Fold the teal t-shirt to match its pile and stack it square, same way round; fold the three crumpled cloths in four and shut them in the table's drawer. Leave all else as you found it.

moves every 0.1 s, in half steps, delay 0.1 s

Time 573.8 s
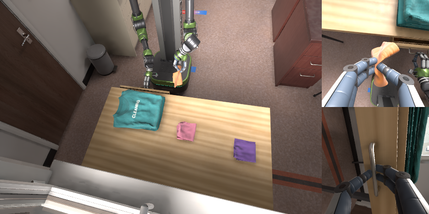C563 R432828464480527406494404473003t500486644i512507646m488507646e423770592 L505769458494596473402500521000t500511645i512496647m488496647e527763542

R505496528
R505496528
R506496527
R506496527
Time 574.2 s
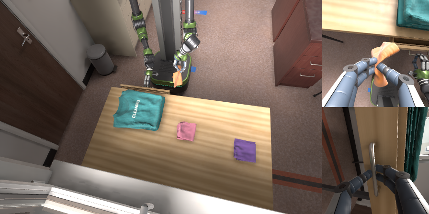C563 R433828466480527406494404473003t500486644i512507646m488507646e422770595 L506769458494596473402500521000t500511645i512496647m488496647e527763542

R505496528
R505496528
R504496526
R504496526
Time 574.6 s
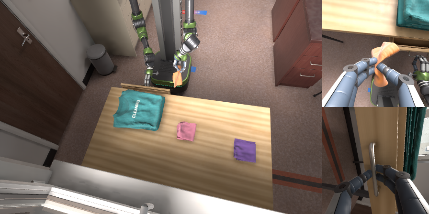C563 R433828469480527406494404473003t500486644i512507646m488507646e422771597 L505769458494596473402500521000t500511645i512496647m488496647e527763542

R504496526
R505496528
R506496527
R506496527
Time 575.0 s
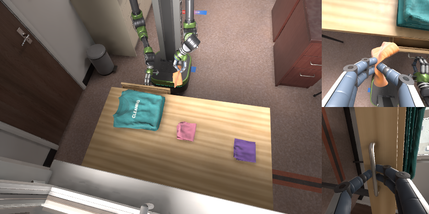C563 R434828471480527406494404473003t500486644i512507646m488507646e421771599 L505769458494596473402500521000t500511645i512496647m488496647e527763542

R506496527
R505496528
R505496528
R505496528
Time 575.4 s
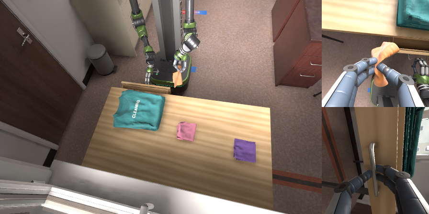C563 R434828474480527406494404473003t500486644i512507646m488507646e420771601 L505769458494596473402500521000t500511645i512496647m488496647e527763542

R505496528
R505496528
R506496527
R506496527
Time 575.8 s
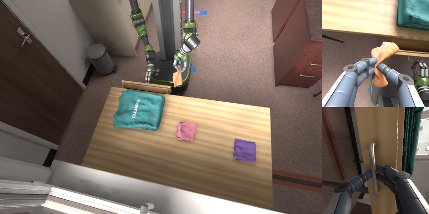C563 R435828476480527406494404473003t500486644i512507646m488507646e420771603 L505769458494596473402500521000t500511645i512496647m488496647e527763542

R506496527
R505496528
R505496528
R504496526
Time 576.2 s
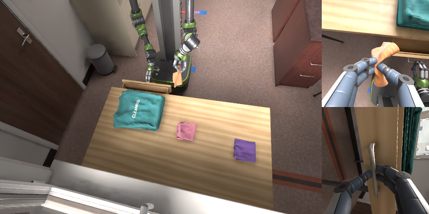C563 R435828479480527406494404473003t500486644i512507646m488507646e419771605 L505769458494596473402500521000t500511645i512496647m488496647e527763542

R504496526
R506496525
R506496527
R505496528
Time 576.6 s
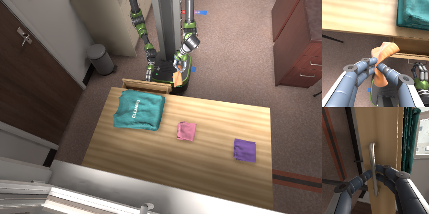C563 R436828481480527406494404473003t500486644i512507646m488507646e418771607 L505769458494596473402500521000t500511645i512496647m488496647e527763542

R505496528
R505496528
R506496527501502502500
R506496527
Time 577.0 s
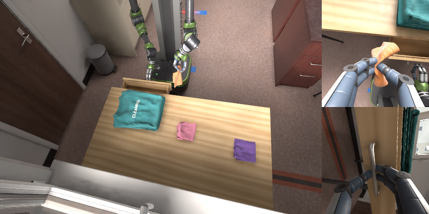C563 R436828483480527406494404473003t500486644i512507646m488507646e418770609 L505769458494596473402500521000t500511645i512496647m488496647e527763542

R506496527
R505496528
R505496528
R504496526
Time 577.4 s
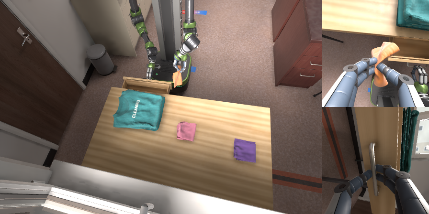C563 R437828486479527406495404473003t500486644i512507646m488507646e417770610 L505769458494596473402500521000t500511645i512496647m488496647e527763541

R504496526
R504496526
R505496528
R505496528
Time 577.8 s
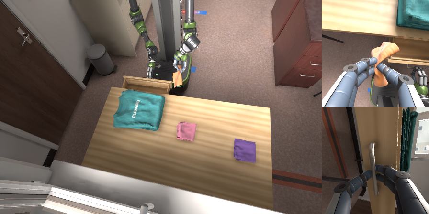C563 R437828488479527406495404473003t500486644i512507646m488507646e416770612 L505769458494596473402500521000t500511645i512496647m488496647e527763542

R506496527
R506496527
R506496527
R505496528
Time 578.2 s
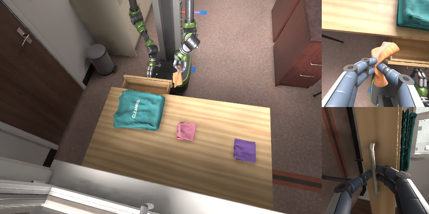C563 R438828491479527406495404473003t500486644i512507646m488507646e415770614 L505769458494596473402500521000t500511645i512496647m488496647e527763541

R505496528
R505496528
R505496528
R504496526
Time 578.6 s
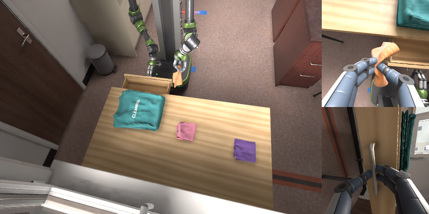C563 R439828493479527406495404473003t500486644i512507646m488507646e414770615 L505769458494596473402500521000t500511645i512496647m488496647e527763541

R506496525
R506496525
R505496528
R505496528
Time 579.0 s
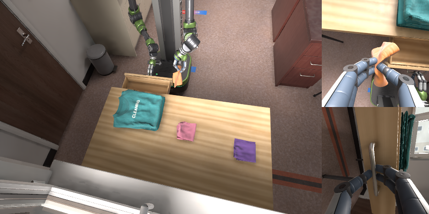C563 R439828495479527406495404473003t500486644i512507646m488507646e413769617 L505769458494596473402500521000t500511645i512496647m488496647e527763541

R506496525
R504496520
hold
hold
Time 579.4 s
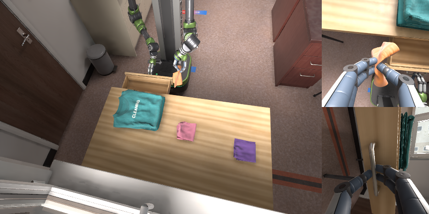C563 R440828498479527406495404473003t500486644i512507646m488507646e411769618 L505769458494596473402500521000t500511645i512496647m488496647e527763541

hold
R502496514
R503496518
R505496522
R506496525
R505496528
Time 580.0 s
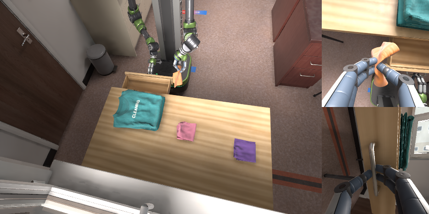C563 R440828499479527406495404473003t500486644i512507646m488507646e411769618 L505769458494596473402500521000t500511645i512496647m488496647e527763541

R505496528
R504496526
R504496526
R505496528
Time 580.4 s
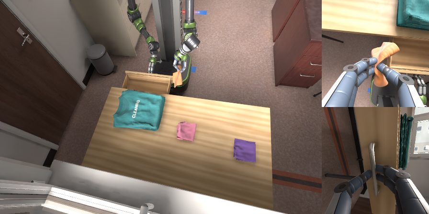C563 R440828501479527406495404473003t500486644i512507646m488507646e410768620 L505769458494596473402500521000t500511645i512496647m488496647e527763541

R505496528
R505496528
R506496525
R506496525
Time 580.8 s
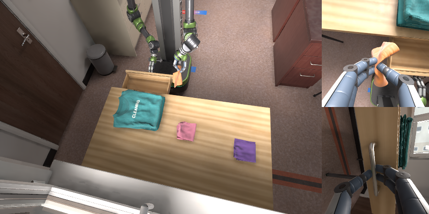C563 R441828504479527406495404473003t500486644i512507646m488507646e408768621 L505769458494596473402500521000t500511645i512496647m488496647e527763541

R504496526
R505496528
R505496528
R505496528
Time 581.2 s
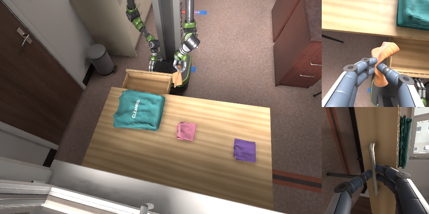C563 R441828506479527406495404473003t500486644i512507646m488507646e407768622 L505769458494596473402500521000t500511645i512496647m488496647e527763541

R504496526
R504496526
R504496526
R505496528
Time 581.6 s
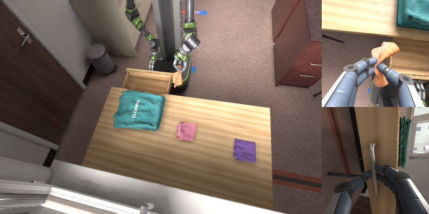C563 R442828509479527406495404473003t500486644i512507646m488507646e405767623 L505769458494596473402500521000t500511645i512496647m488496647e527763541

R505496528
R505496528
R504496526
R504496526
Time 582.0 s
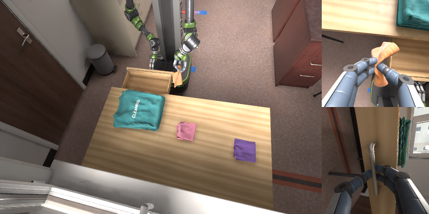C563 R443828511479527406495404473003t500486644i512507646m488507646e404767623 L505769458494596473402500521000t500511645i512496647m488496647e527763541

R504496526
R504496526
R504496526
R504496526
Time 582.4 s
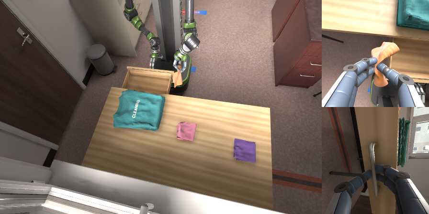C563 R443828514479527406495404473003t500486644i512507646m488507646e402766624 L505769458494596473402500521000t500511645i512496647m488496647e527763541

R505496528
R505496528501500497500
R505496528
R504496526
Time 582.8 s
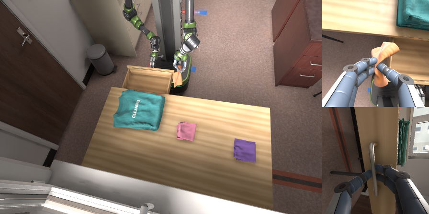C563 R444828516479528406494404473003t500486644i512507646m488507646e400766624 L505769458494596473402500521000t500511645i512496647m488496647e527763541

R504496526500500500500
R504496526
R504496526
R504496526
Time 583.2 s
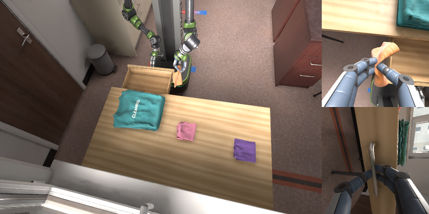C563 R444828518480528406494404473003t500486644i512507646m488507646e398765624 L505769458494596473402500521000t500511645i512496647m488496647e527763541

R504496526
R504496526
R504496526
R504496526
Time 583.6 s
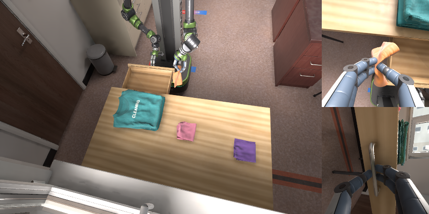C563 R445828521480528406494404473003t500486644i512507646m488507646e397765624 L505769458494596473402500521000t500511645i512496647m488496647e527763541

R504496526
R504496526
R505496528
R505496528
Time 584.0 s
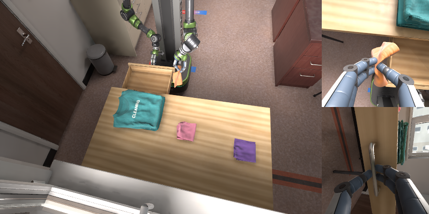C563 R445828523480528406494404473003t500486644i512507646m488507646e395765624 L505769458494596473402500521000t500511645i512496647m488496647e527763541

R504496526
R504496526
R504496526
R504496526
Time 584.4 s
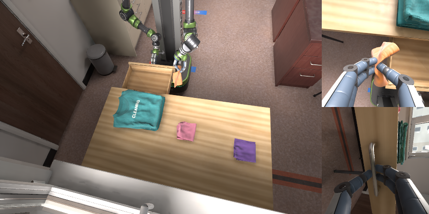C563 R446828526480528406494404473003t500486644i512507646m488507646e393764623 L505769458494596473402500521000t500511645i512496647m488496647e527763541

R504496526
R505496528
R499500496t500519489i500481489m500479488
Rt500510495i500486492m500485492
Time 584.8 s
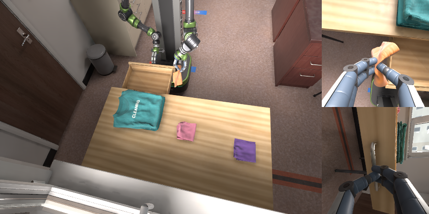C563 R446827530480528406494404473000t500501637i512500643m488500643e390763622 L506768459494596473402500521000t500511645i512496647m488496647e527763542

R498500486t500511495i500485492m500485492
Rt500512494m500485492
Rt500513493
Rt500514492i500485492m500485491
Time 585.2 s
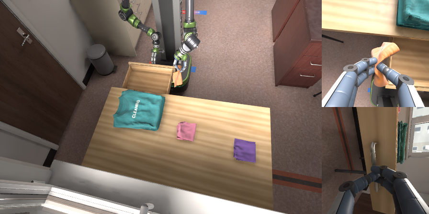C563 R446827529479528406494404473000t500500638i512498642m488498643e391764623 L505769459494596473402500521000t500511645i512496647m488496647e527763541

hold
Rt500513492i500486492m500485492
Rt500509494i500489494m500488494
Rt500504498i500494497m500493497
Rt500499500i500498499m500497499
R504496505t500496502i500502501m500501501 L498500501
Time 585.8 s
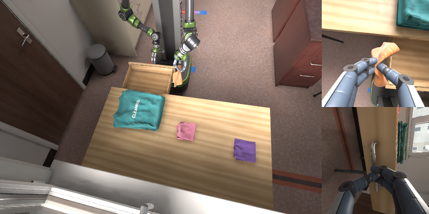C563 R446827529479528406494404473000t500499638i512498643m488498643e391764622 L505769459494596473402500521000t500511645i512496647m488496647e527763541

R506490519t500488504i500513503m500513503 L496500501
R506468527499500498500t500479506i500523505m500522504 L494500500
R503444530501502496500t500477506i500523504m500522503 L492500502
R498422520502502493500t500486503i500515502m500516502 L492500502
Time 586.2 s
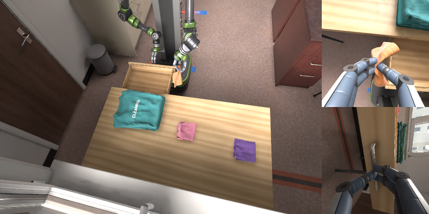C563 R447826530479528406494404473002t500489642i512509646m488508646e389763621 L505769458494596473402500521000t500511645i512496647m488496647e527763541

R492408502503502491500t500495501 L493500504502500499500
R488404487505502488500i500502500m500503500 L492500502
R482406476505504488500 L492502502
R475418466505506484500t500501500i500499499m500499499 L486504502502500499500
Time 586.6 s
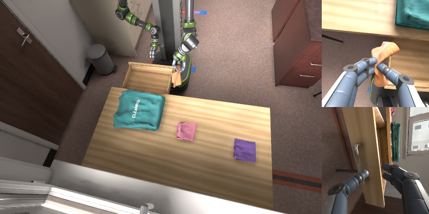C563 R446812532480531407489405471030t500476645i512523648m488523647e385761625 L504769459495596474402500521000t500511645i512496647m488496647e527763541

R465432456506510479500 L480504504
R455448445508512472500t500501501 L471504507502500499500
R447458437507514470500t500501501i500499500m500499500 L466504506502500499500
R441464431509516468500 L463504508
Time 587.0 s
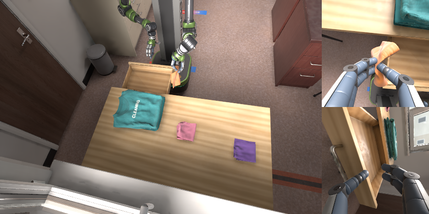C563 R441801525480537410477408467028t500476645i512522647m488522647e391760635 L501770459495597475402500521000t500511645i512496647m488496647e526763541

R440466429506516467500 L463504508503500501500
R437466427506516467500 L463506508503500501500
R437468427506516467500 L463506508
R436468428508516466500 L459506509502500499500
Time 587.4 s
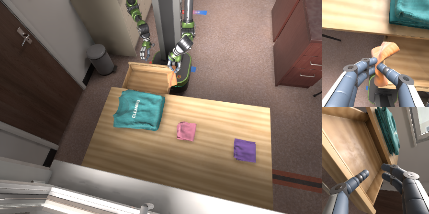C563 R431795514480546413457416466027t500477646i512521647m488521647e409763638 L494771460495597476402500521000t500511645i512496647m488496647e524763542

R432468431508516466500 L455506510502500499500
R428470437508516466500 L449508510
R421470443506518467500 L441510512502500499500
R418474452504522467500 L431512513
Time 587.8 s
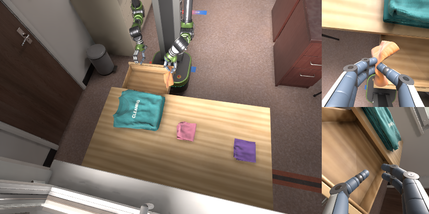C563 R420790502482554418439428467027t500477646i512521647m488521647e421768626 L487772461495597477402500521000t500511645i512496647m488496647e521763542

R413474462504524467500 L421514516502500499500
R411478469502524468500 L416516518503500501500
R408478472503524470500 L412518519
R408478474503524470500 L412518519503500501500
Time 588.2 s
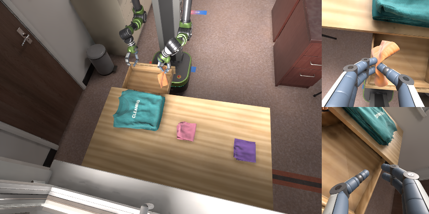C563 R406786494483559421422443474027t500477646i512521647m488521647e423770613 L475775463496598479402500521000t500511645i512496647m488496647e517763543

R408476474503524470500 L411518517502500499500
R407478479504524467500 L411518517502500499500
R408478481502524468500 L409520518
R410478488503524470500 L410522520503500501500
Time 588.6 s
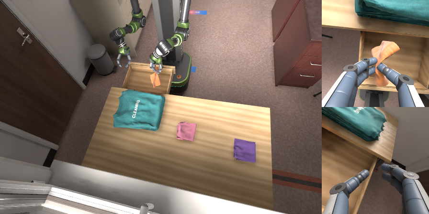C563 R390783490483564425410458485027t500477646i512521647m488521647e420771601 L460778466496598480402500521000t500511645i512496647m488496647e512763543

R413478496502524474500 L408522520504500501500
R413478504501522477500 L407524519
R414478508499522477500 L407526519504500501500
R416478512499522477500 L407528519
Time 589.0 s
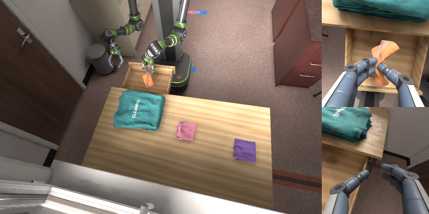C563 R375780489485568428403474497027t500477646i512521647m488521647e414770593 L444782469497598482402500521000t500511645i512496647m488496647e506761543

R416478512500522479500 L407528519503500501500
R416478514502522479500 L407528519502502499500
R418478513502520479500 L409526518504500499500
R428480512500518481500 L419524517
